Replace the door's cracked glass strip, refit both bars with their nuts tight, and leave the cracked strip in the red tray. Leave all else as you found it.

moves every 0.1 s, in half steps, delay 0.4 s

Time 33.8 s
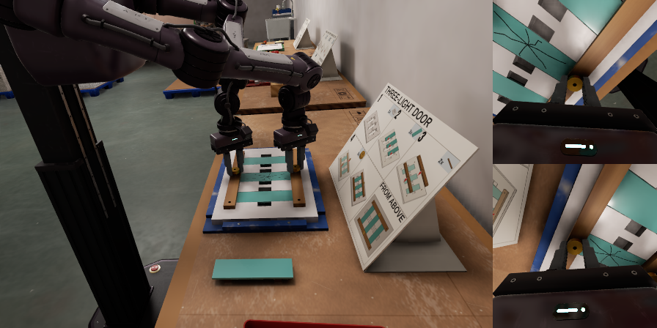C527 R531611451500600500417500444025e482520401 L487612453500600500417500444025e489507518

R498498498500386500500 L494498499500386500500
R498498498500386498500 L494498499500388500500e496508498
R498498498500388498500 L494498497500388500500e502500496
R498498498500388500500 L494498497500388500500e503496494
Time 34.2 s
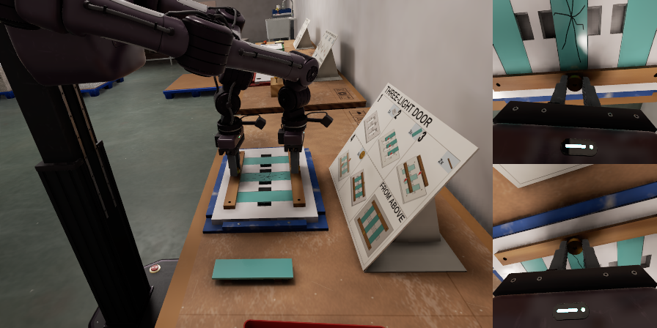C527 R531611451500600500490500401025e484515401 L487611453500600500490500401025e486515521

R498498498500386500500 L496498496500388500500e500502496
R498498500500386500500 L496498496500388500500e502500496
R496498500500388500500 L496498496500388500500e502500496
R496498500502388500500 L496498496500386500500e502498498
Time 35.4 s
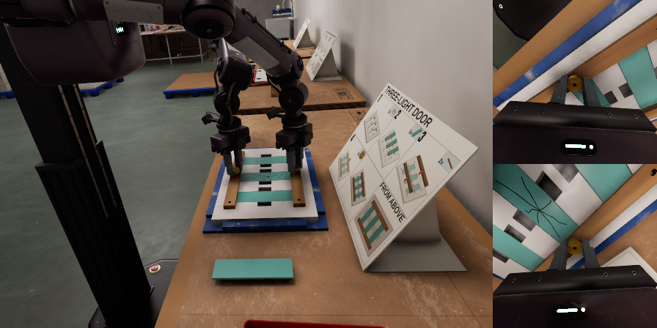C527 R531611451500600500564500577025e487499406 L486611454500600500565500576025e484518522

L496498500
hold
hold
hold
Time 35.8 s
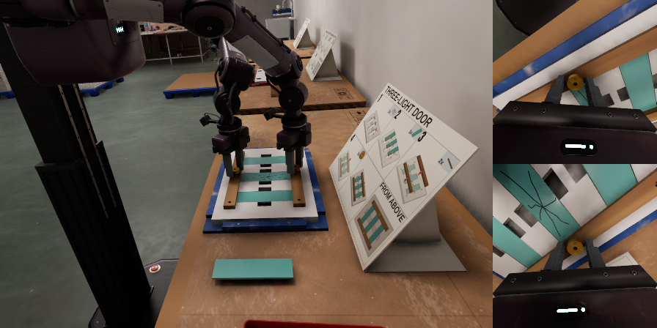C527 R531611451500600500561500579037e487498406 L487612453500600500561500579037e484518522

R498498498500548500500 L498498498500548500500
R498498498500596500500 L498498498500596500500e517472488
R498498498500612500500 L500498498500612500500
R498498498500612500500 L500498498500614500500
R498498498500614500500 L498498498500614500500e517466484
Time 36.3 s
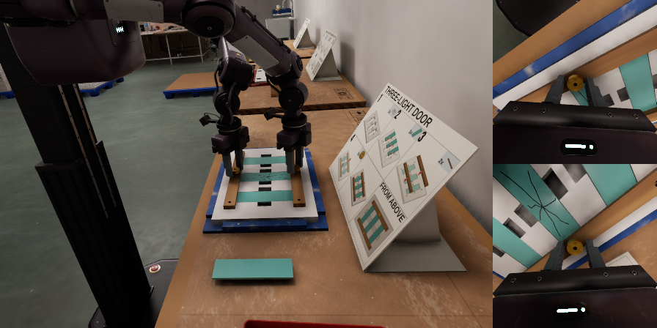C527 R531611451500600500561500579037e487498406 L486611453500600500561500579037e484518522

R496500498500614498500 L498500500500612500500
R496500496500612498500 L498498500500612500500
R498498496500612500500 L498498498500612500500e514464479
R498498498500612500500 L498498498500614500500
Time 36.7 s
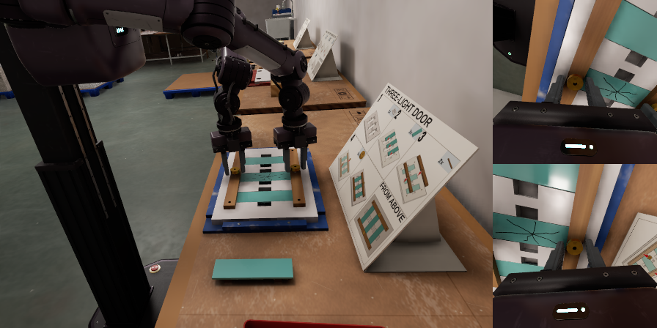C527 R531611451500600500599500512037e487504404 L486611453500600500599500511037e487512520

R496498500500612500500 L498498500500614500500
R496498498500612500500 L498500500500612500500
R496498498500612500500 L498500500500612500500e510464473
R498498498500612498500 L498498500500612500500e506474479
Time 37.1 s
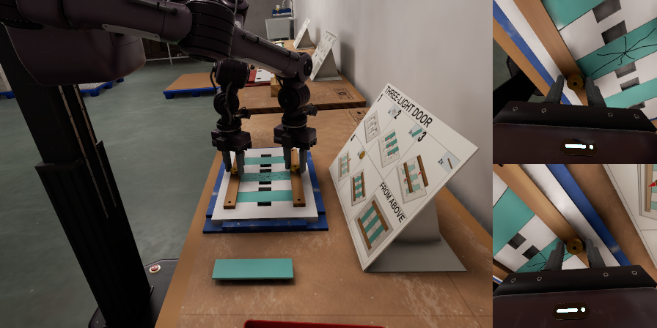C527 R531611451500600500573500431037e486510402 L486611453500600500573500432037e491504516

R498498496500614498500 L498498498500614500500e503488492
R496498498500614500500 L496498498500614500500e500500500
R496498500500612500500 L498498498500612500500e498506504
R496498500500612500500 L498500500500612500500e500500500
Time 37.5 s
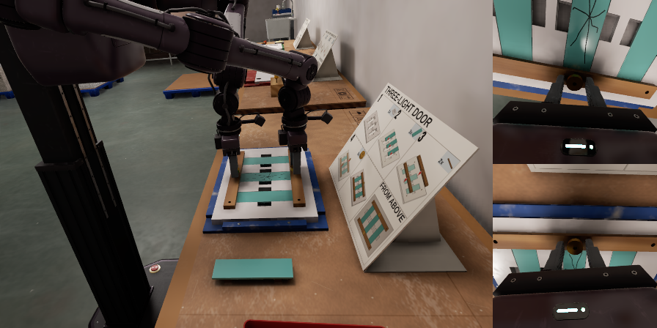C527 R531611451500600500495500400037e484514401 L486612453500600501495501400037e493497511

R498498498500614500500 L498500500500614502500e501496494
R498498498500612500500 L498498498500612502500e500502500
R496498498500612500500 L500498500500612500500e498506504
R496498500500612500500 L498498500500614500500e500500500
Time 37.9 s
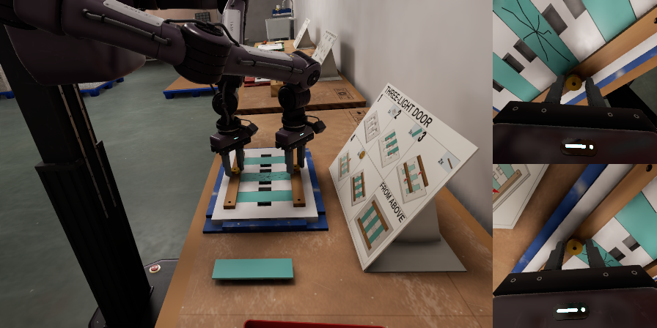C527 R531611451500600500420500440037e482518400 L486611453500600500420501440037e493495510

R496498500500612500500 L498498500500614500500e500500500
R496498498500614498500 L498500498500614500500
R498500498500606498477 L498500500500604500477
R498500496502566500500 L498498500500564500500
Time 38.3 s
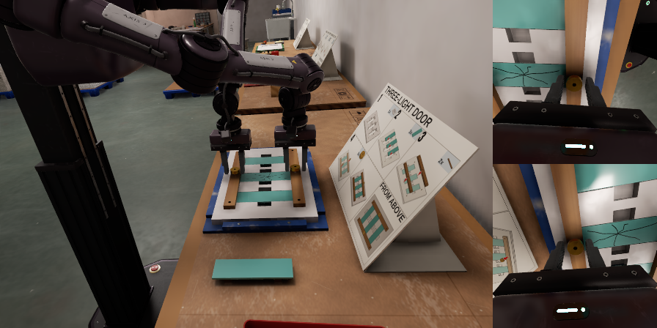C527 R531611451500600500403500522037e480522400 L486611453500600501403500522037e493495510

R496498498502522500500 L498498500500524500500
R498496500500504500500
hold
hold
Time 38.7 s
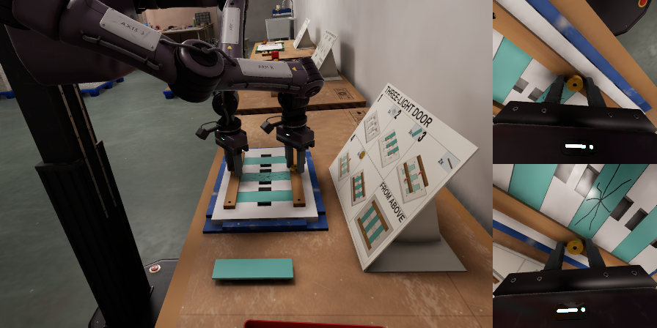C527 R531611451500600499452501588037e478526400 L486612453500600500452500588037e494492507

hold
hold
hold
hold
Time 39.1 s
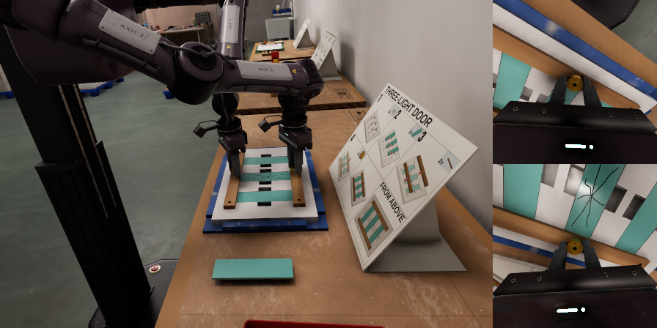C527 R531611451500600500462500592027e477526400 L486611453500600500462500593027e494491507

R498498498500452498500 L498498498500452500500
R498498498500402498500 L498498498500402500500
R498498498500388500500 L498498500500388500500
R498498498500388500500 L498498500500388500500
R498498498500386498500 L498498500500386500500
R498498498500386498500 L498498500500386500500
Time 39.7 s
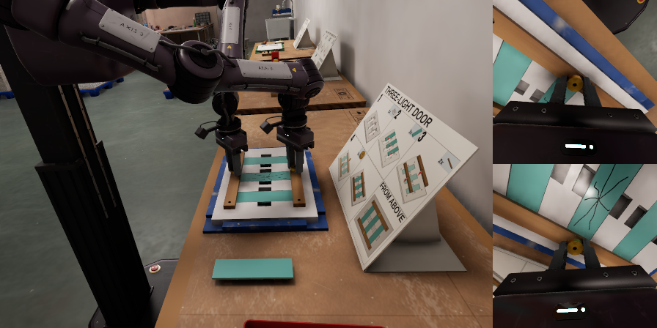C527 R531611451500600500439500580027e478526400 L486611453500600501440500580027e494493508

R498498498500388498500 L496498500500388500500
R498498500500386498500 L496498500500388498500
R498498500500386498500 L496498500500386500500
R498498500500388498500 L496498500500386500500
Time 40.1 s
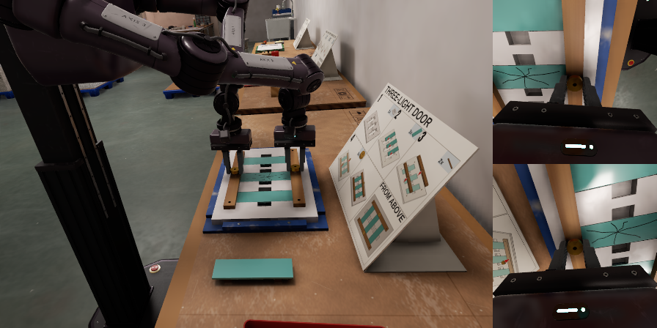C527 R531611451500600500400500505027e480522400 L487611453500600500400500505027e492501514

R498498498500388498500 L496498498502388500500
R498498498500386498500 L496498498500388500500e489526507
R496498498500386498500 L494498499500386500500
R496496500500386500500 L494498499500386500500
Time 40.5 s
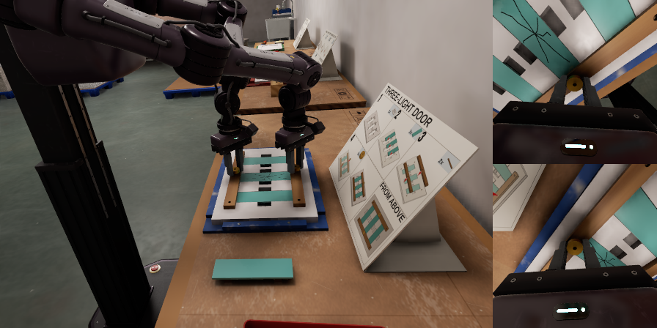C527 R531611451500600500432500427027e482518401 L487611453500600500432500427027e489509519

R496496498500386500500e507472513 L494498499500388500500e494512501
R496496498500388500500 L494498497500388500500e498504496
R496498498500388500500 L496498496500388500500e502500496
R496498498502388500500 L496498496500386500500e500504496
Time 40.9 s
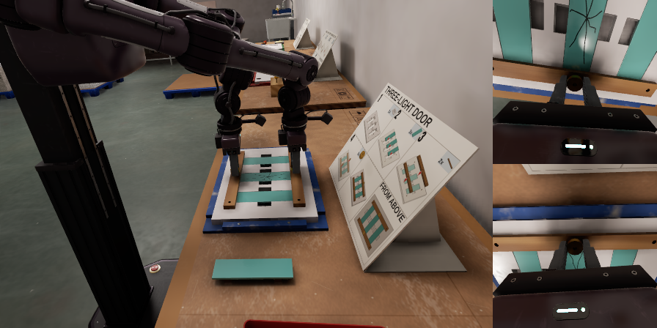C527 R531611451500600500513500401027e484514401 L487611453500600500513500401027e485516522

R496496498500386500500 L496498496500386500500e502498498
R496496498500386500500 L496498496500386500500e500502498
R496496498500388500500 L496498496500388500500e502498496
R498496498500388500500 L498498496500388498500e502498498
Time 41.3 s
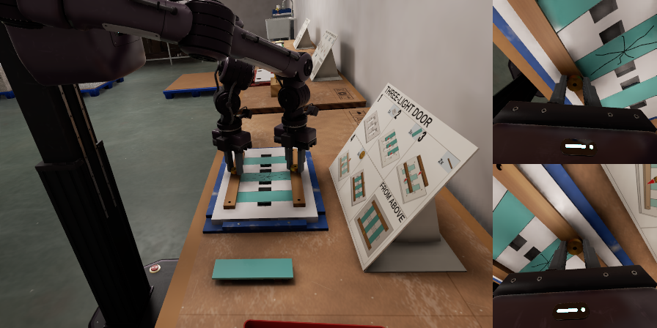C527 R531611451500600500584500446026e486509402 L487611454500600500584500445027e484517522

R498498498500388500500 L498498496500388498500e502498498
R496498498500394500500 L498498496500394500500
R498498498500434500500 L498498496500434500500
L498500498498478500500
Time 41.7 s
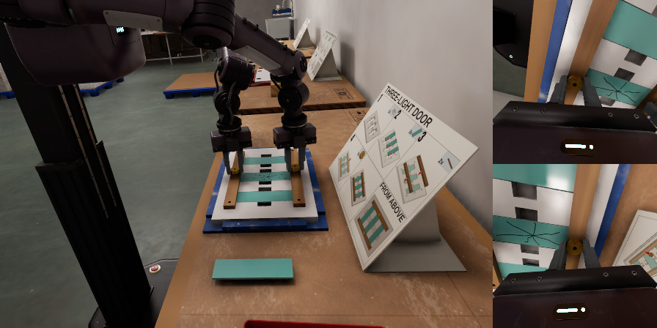C527 R531611451500600500596500529026e487503404 L486611454500600501596500529027e484518522

hold
L498498498500500500500
hold
hold
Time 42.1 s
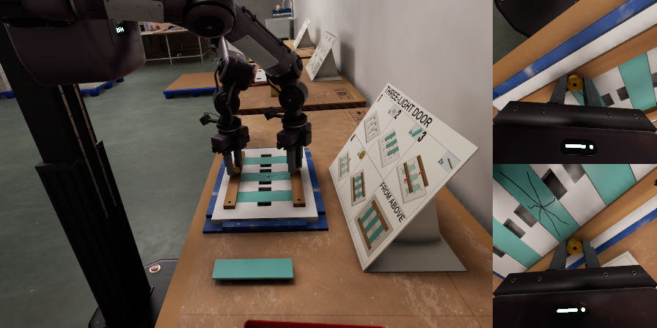C527 R531611451500600499561500580026e487498406 L486611453500600501561499579027e483519522

R496496498
R496492498 L498494498e508488495
R498488498 L498488498e512480495
R498486498 L498486498e510482495
R498486498 L498488498e508484497
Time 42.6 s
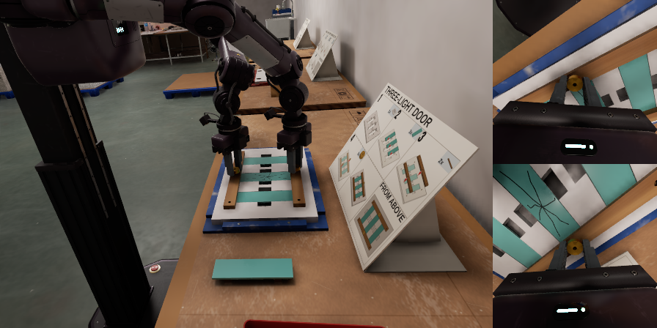C527 R531611451500600499561500579026e487498406 L486611453500600501561500579027e483519523

R496490498 L498490498e506488497
Le504494498
hold
hold
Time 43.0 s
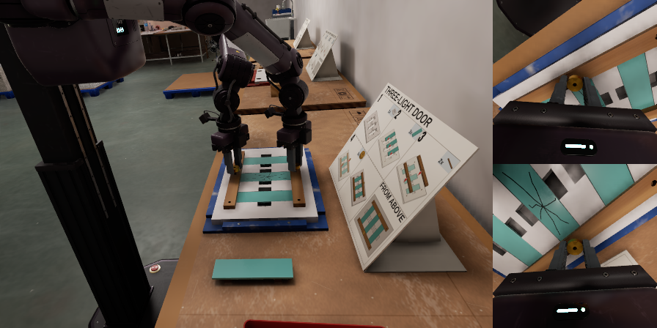C527 R531609451500600500561500579026e488497406 L486610453500600501561500579027e485516522

R498496496 L500498502
R497496490 L499496512500504500500
R496494482502504500500 L500494526500512500500
R495492468502510500500 L505492552500528498500
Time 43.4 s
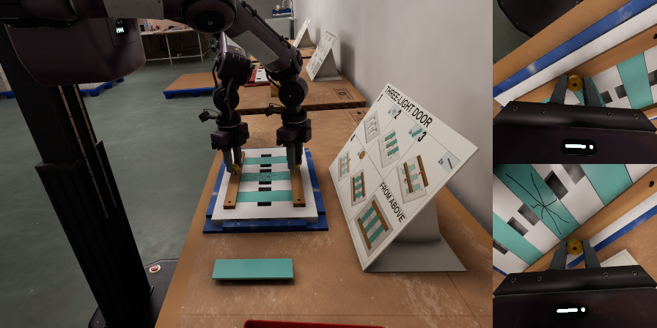C527 R531608451500600499561500579026e488496405 L486609453500600500561500579027e486515522

R496490454500516500500 L509488572500544500500
R491492441500522500500 L513492571500562500500
R482494431500526500500 L518496561500574500500e490462545
R473496428500528502500 L523500550500580500500
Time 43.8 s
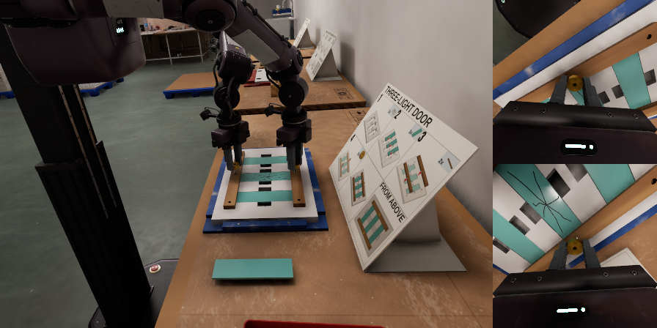C527 R531608449500600500562500578026e489495403 L487608456500600500564500577027e485514525

R469500428500530502500 L524500544500580500500
R466502431500530500500 L522502544500580500500
R464502433500528500500 L522500544500582500500
R464502435500528500500 L522500546502582498500e495472516
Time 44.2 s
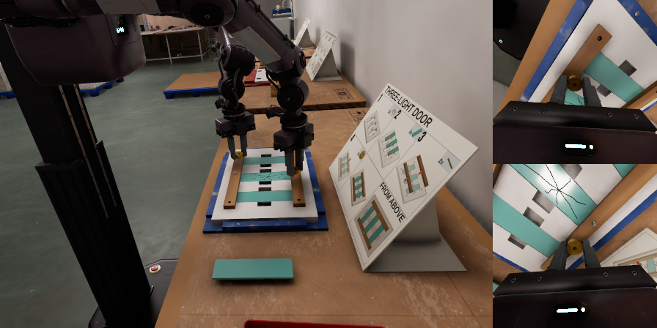C527 R529606437500600500574500567026e490492390 L490607472500600500591500541027e482507538

R466504439500528500500 L522500546500580498500e497468512
R471504446500524500500 L522502544500578500500e495472514
R474506456500520502500 L522502542500576500500
R481512468500514502500 L520504538500568500500
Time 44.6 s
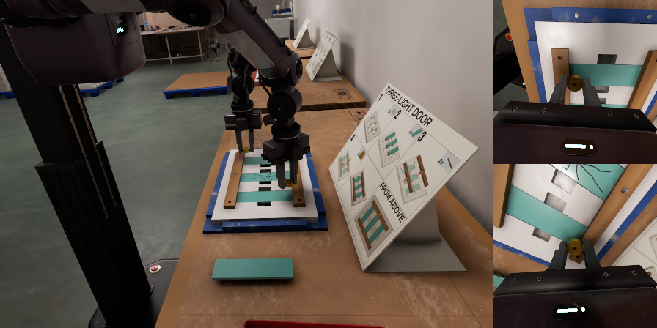C527 R522607422500600500587500549026e488491373 L496607482499600500598500480027e480501544

R488518481500508500500e493522487 L515508531500554500500
R493524491e496530496 L510520519500536498500
R498524496e496528502 L503530510500522498500e502518496
R500518498 L500526504e499526494
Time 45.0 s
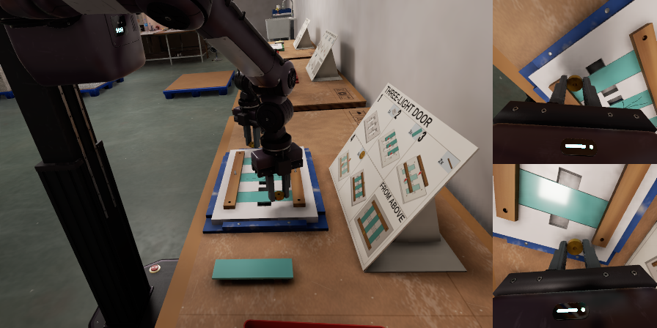C527 R516608410500600501595500532026e484491361 L501608492500600500569500428027e479495548

R498512498500500500519 L498518502500502500519e499524494
R498504500 L498508500e500516496
Le502506496
hold
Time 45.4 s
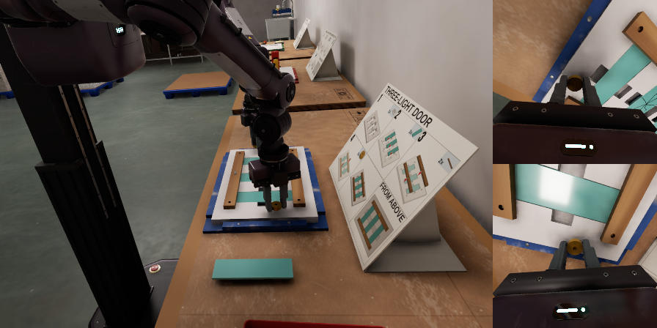C527 R514613407500600501596500528026e483496359 L504612496500600500544500410027e478495548

hold
hold
hold
hold
